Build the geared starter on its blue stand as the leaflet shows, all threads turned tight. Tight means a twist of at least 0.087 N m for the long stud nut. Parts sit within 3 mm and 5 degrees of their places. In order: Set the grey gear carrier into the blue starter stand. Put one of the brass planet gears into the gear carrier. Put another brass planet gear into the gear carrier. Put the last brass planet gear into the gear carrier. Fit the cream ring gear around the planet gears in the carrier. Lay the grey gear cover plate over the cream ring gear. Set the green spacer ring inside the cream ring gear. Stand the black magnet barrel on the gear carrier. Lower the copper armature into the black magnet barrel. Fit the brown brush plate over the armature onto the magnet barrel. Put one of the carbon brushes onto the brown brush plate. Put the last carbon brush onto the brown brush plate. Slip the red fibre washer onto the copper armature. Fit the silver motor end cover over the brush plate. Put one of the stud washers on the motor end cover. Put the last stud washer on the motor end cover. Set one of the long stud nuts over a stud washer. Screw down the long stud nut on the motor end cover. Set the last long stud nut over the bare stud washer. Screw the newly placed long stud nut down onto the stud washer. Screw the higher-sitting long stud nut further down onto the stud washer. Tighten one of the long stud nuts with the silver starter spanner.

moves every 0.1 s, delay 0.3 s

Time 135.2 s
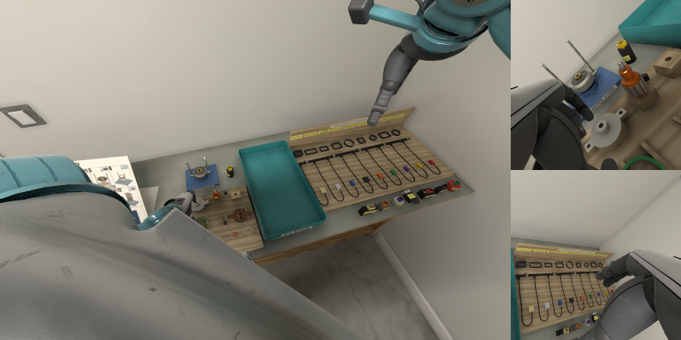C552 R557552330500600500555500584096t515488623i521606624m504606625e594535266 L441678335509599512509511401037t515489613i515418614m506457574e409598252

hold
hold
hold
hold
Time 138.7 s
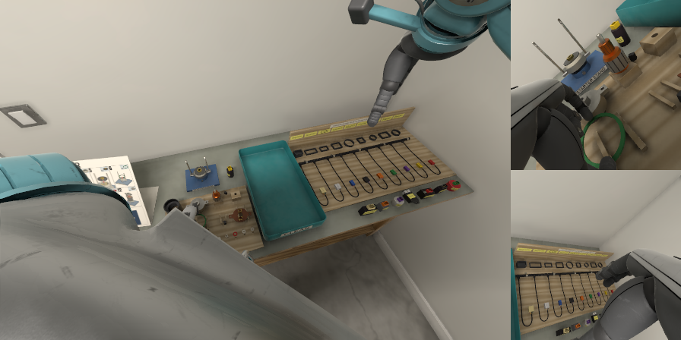C552 R557552330500600500555500584096t515488623i521606624m504606625e594535266 L443687333506599513517512402035t515488611i515419611m506456567e425604243

L495468548497498501500
L495468548497498501500
L495468548497497502500
L495469548497497502500
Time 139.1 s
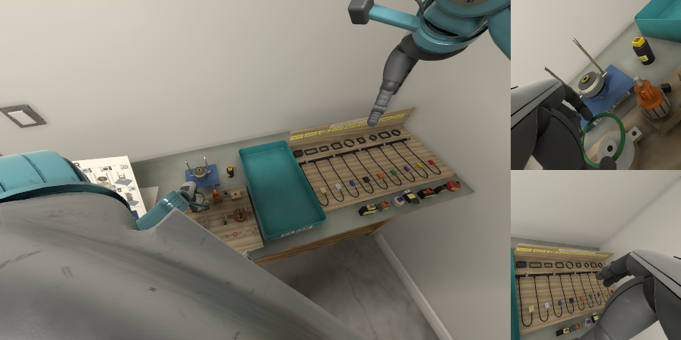C552 R557552330500600500555500584096t515488623i521606624m504606625e594535266 L441675351504600508520507402035t515488611i515419611m506456567e414603260

L495469548497498502500
L495469547497498501500
L495472545497498501500
L496489533498498501500
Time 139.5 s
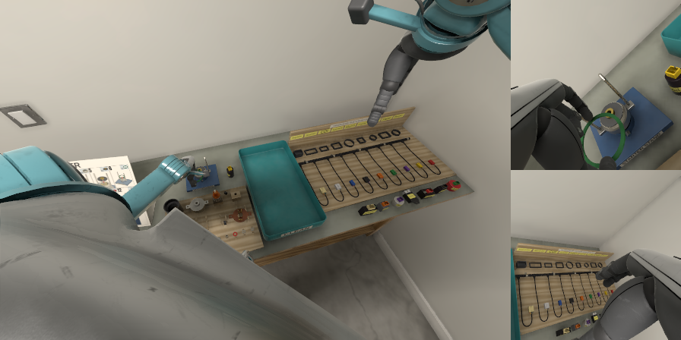C552 R557552330500600500555500584096t515488623i521606624m504606625e594535266 L439662371501600504523503403035t515488611i515419611m506456567e412601278

L498506519499499501500
L500510507
hold
hold
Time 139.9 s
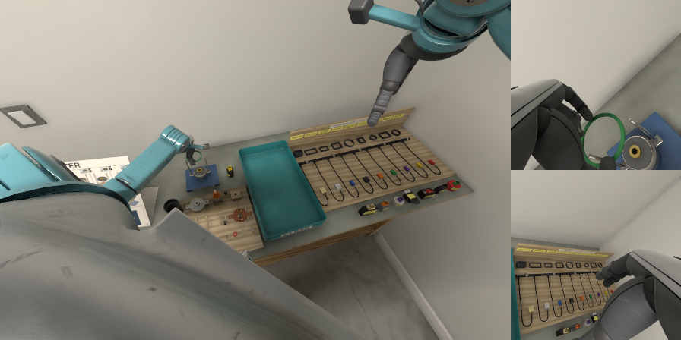C552 R557552330500600500555500584096t515488623i521606624m504606625e594535266 L437654387500600499526499403035t515488611i515419611m506456567e415598295

hold
hold
L499502500500500499500
L499503500500500498500
L499505500500500497500
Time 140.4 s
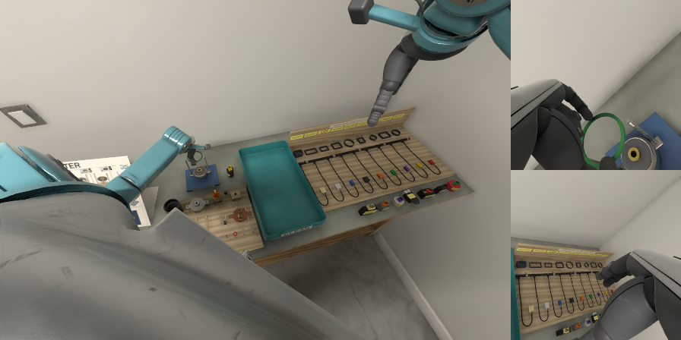C552 R557552330500600500555500584096t515488623i521606624m504606625e594535266 L437656388500600500526500403035t515488611i515419611m506456567e416598297

L499508500500500497500
L499517500
L500527500
L501535500
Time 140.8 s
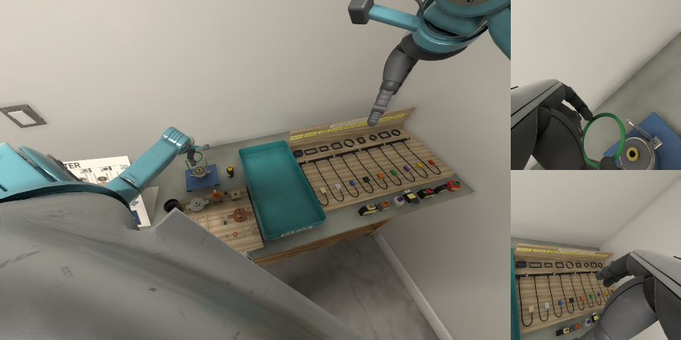C552 R557552330500600500555500584096t515488623i521606624m504606625e594535266 L437657388502600500526499403035t515488611i515419611m506456567e416598297

L501537500
L500531500
L500523500
L500512500
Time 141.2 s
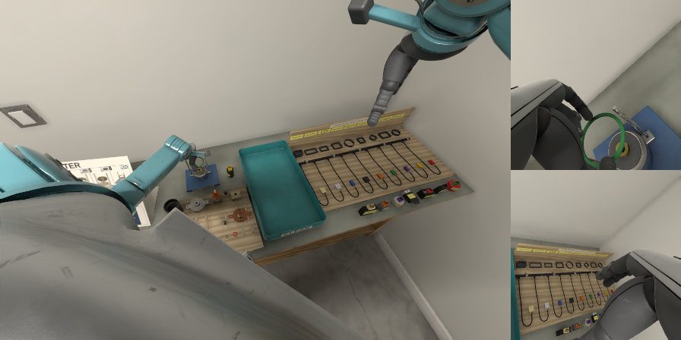C552 R557552330500600500555500584096t515488623i521606624m504606625e594535266 L437667388503600499526498403035t515488611i515419611m506456567e420600297

L500504500
hold
hold
hold
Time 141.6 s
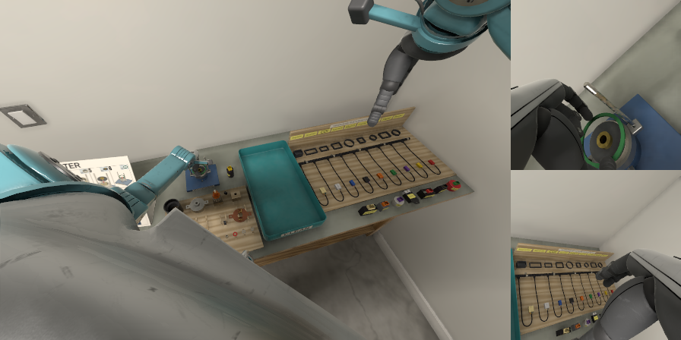C552 R557552330500600500555500584096t515488623i521606624m504606625e594535266 L437677388503600499526499403035t515488611i515419611m506456567e425602299

L500501500
L500503500
L500505500
L500506500
L500506501
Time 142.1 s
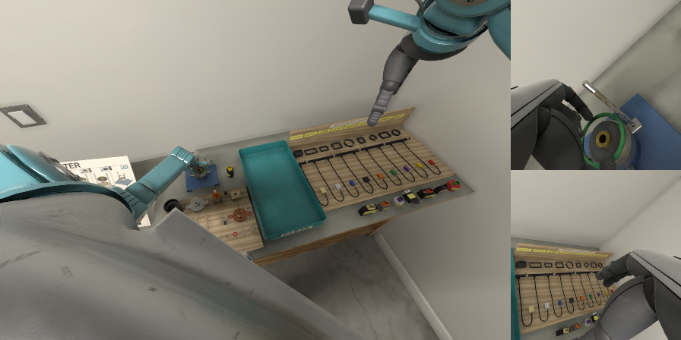C552 R557552330500600500555500584096t515488623i521606624m504606625e594535266 L437678388503600499526499403035t515488611i515419611m506456567e425602299

L500505501
L500505500
L500505499
L500504500
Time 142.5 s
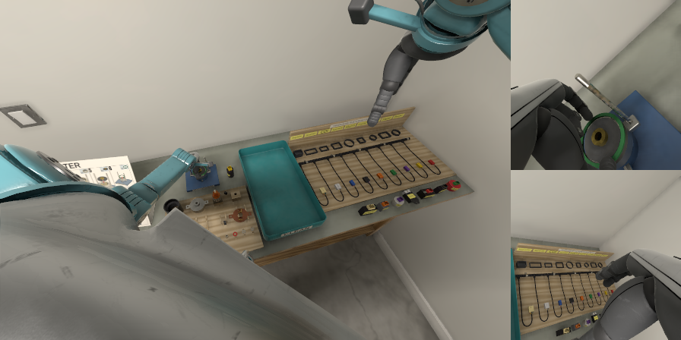C552 R557552330500600500555500584096t515488623i521606624m504606625e594535266 L437680388503600499526499403035t515488611i515419611m506456567e426602300

hold
hold
L500500500
hold
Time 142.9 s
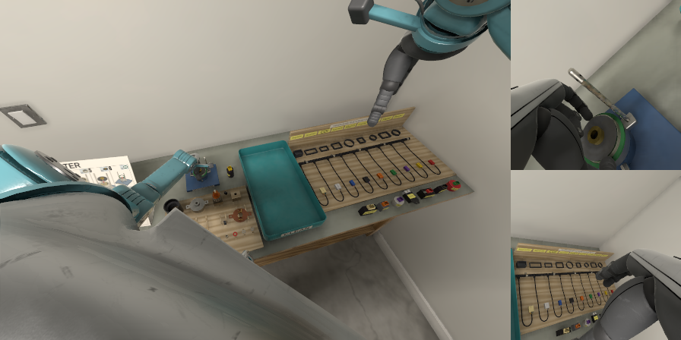C552 R557552330500600500555500584096t515488623i521606624m504606625e594535266 L437682388503600499526499403035t515488611i515419611m506456567e428602301

Li500503500
Lt500499500i500501500
Lt500501501i500500501
Lt500502502i500499502
L500499500t500502503i500497504
Lt500502503
L500499500
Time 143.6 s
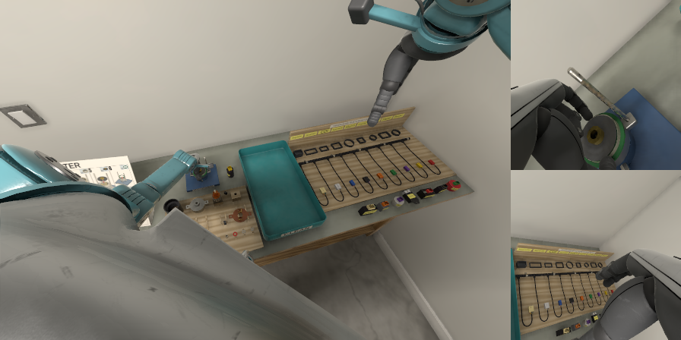C552 R557552330500600500555500584096t515488623i521606624m504606625e594535266 L437682388503600499526499403035t515488611i515418611m506456567e428602301

L500496500i500500501m500501503
L500491500m500501504
L499482500m500501505e487497497
L500473500m500500504
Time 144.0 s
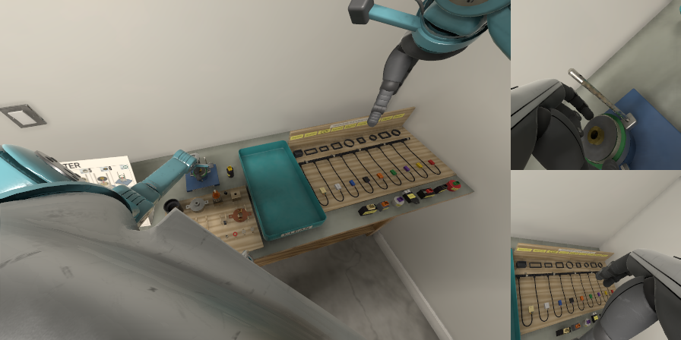C552 R557552330500600500555500584096t515488623i521606624m504606625e594535266 L437682388503600499526499403039t515490614i515415615m506456567e428602301

L500462500m500500503
L500454500m500500502
L500458500
L501469500m500500501
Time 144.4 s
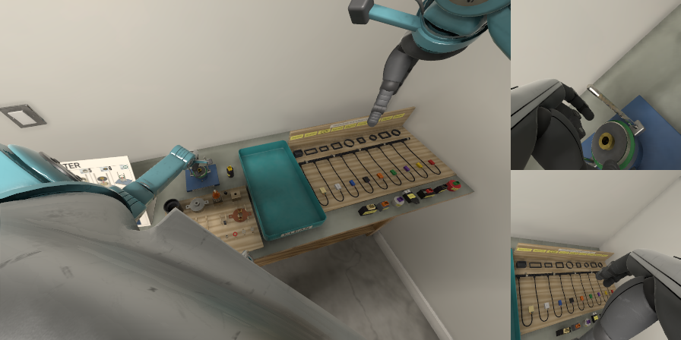C552 R557552330500600500555500584096t515488623i521606624m504606625e594535266 L437675388503600500526499403039t515490614i515416616m506457572e423601299

L500484500
L500494501
hold
hold
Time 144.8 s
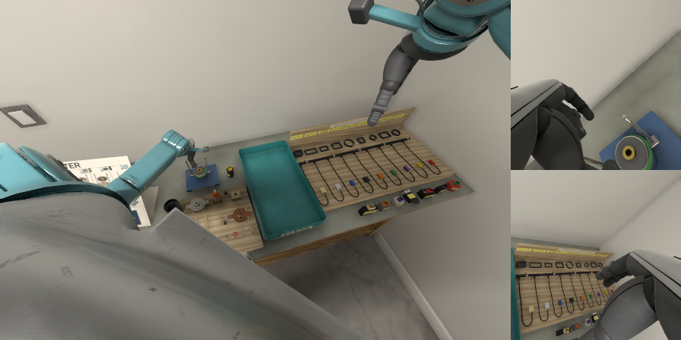C552 R557552330500600500555500584096t515488623i521606624m504606625e594535266 L437658388503600500526499403039t515490614i515416616m506457574e416598297

hold
Lt500500501i500500501m500500501
Lt501505505i501494506m499499512
Lt503512509i504486509m498486535
Lt500518508i504481507m499463547
Lt498515504i506487503m501442538
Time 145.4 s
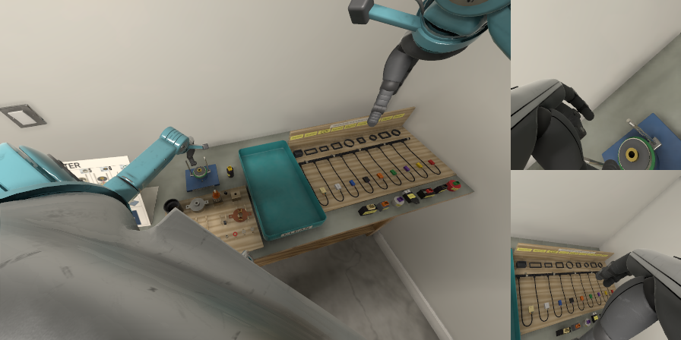C552 R557552330500600500555500584096t515488623i521606624m504606625e594535266 L437657388503600499526499403039t515490614i515416616m506457574e416598297

Lt500509500i506494500m502455518
Lt499505499i505498500m502472502
Lm501487499
Lt499502500
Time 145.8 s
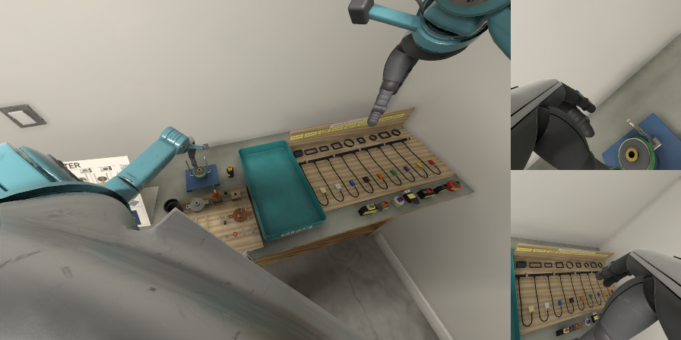C552 R557552330500600500555500584096t515488623i521606624m504606625e594535266 L437657389503600499526499403082t516507624i519396624m505425622e416598297

hold
hold
hold
L500489499t500494502i500506501m500506500
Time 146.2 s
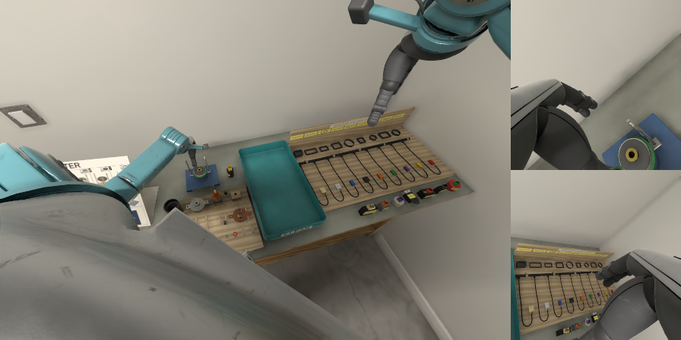C552 R557552330500600500555500584096t515488623i521606624m504606625e594535266 L437657389503600499526499403096t515512623i524395625m507395625e416598297

L498480496t500489501i500512500m500512500
L491481483t500487501i500511500m500512500
L485491467499500501500t500489500m500510500
L481502457i500500499
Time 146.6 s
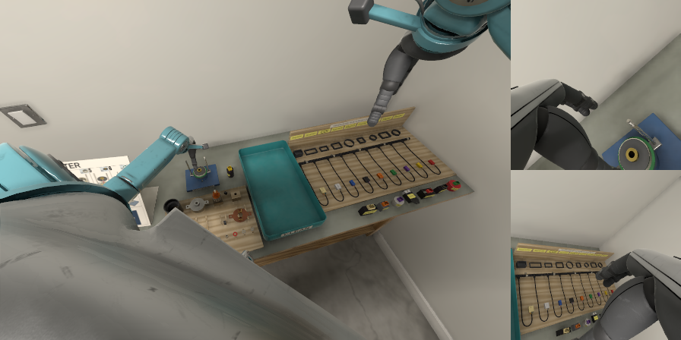C552 R557552330500600500555500584096t515488623i521606624m504606625e594535266 L437655388503600500526499403096t515512623i524397625m507395625e415598297

L479511454500501501500t500502500i500501500m500501500e478495457
L479515453t500504499i500504500m500502500e481494455
L479516454500500501500t500503499i500502500m500501500e485493455
L479516453500500502500e488492455
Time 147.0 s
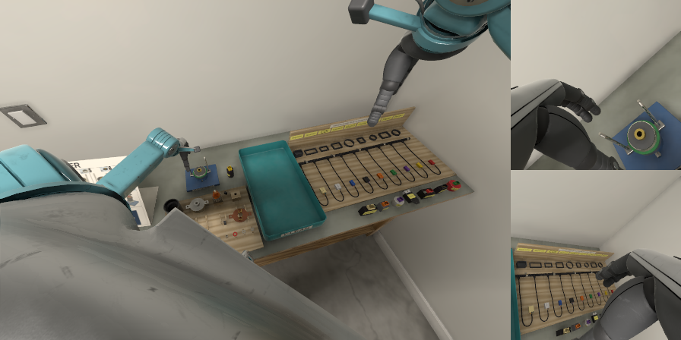C552 R557552330500600500555500584096t515488623i521606624m504606625e594535266 L431651377503600499526499403073t515496626i524408625m507408625e407596287

L479517454t500499499
L481523460t500497499
L485530468t500497500i500502500m500502500
L492530481i500499500m500501500
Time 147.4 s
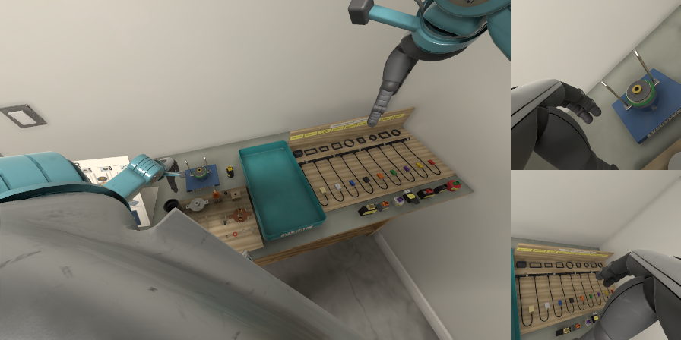C552 R557552330500600500555500584096t515488623i521606624m504606625e594535266 L423657357501600500525500403075t515500625i524410625m507409625e400593268

L498525493500501501500i500499500m500499500
L500515500i500499500m500499500
L501506500500500500500
L500501500
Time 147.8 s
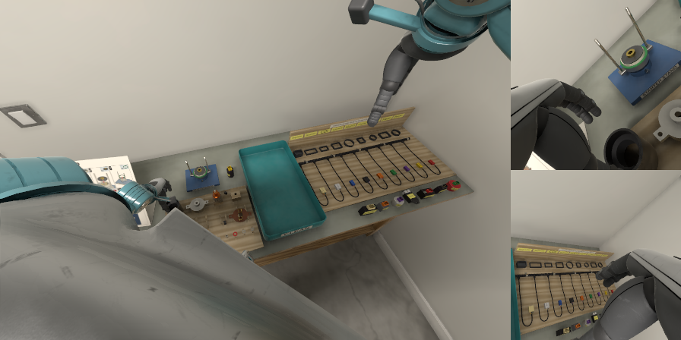C552 R557552330500600500555500584096t515488623i521606624m504606625e594535266 L416668344500600500525500403071t515497624i524411625m507411625e401593256

hold
hold
hold
L500507500
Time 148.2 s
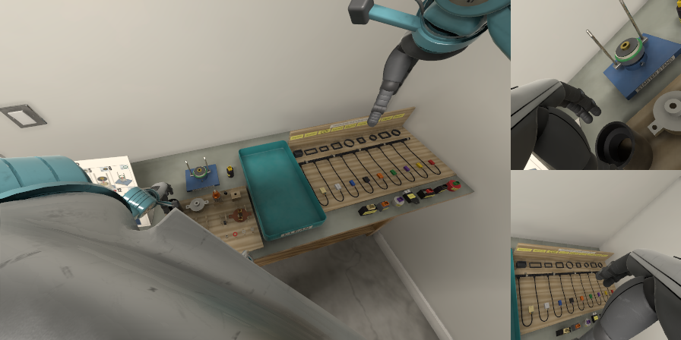C552 R557552330500600500555500584096t515488623i521606624m504606625e594535266 L416672344500600500524500403072t515497624i524410625m507410625e403594256

L501515500
L501519499
L501519499
L501514500
L500509500
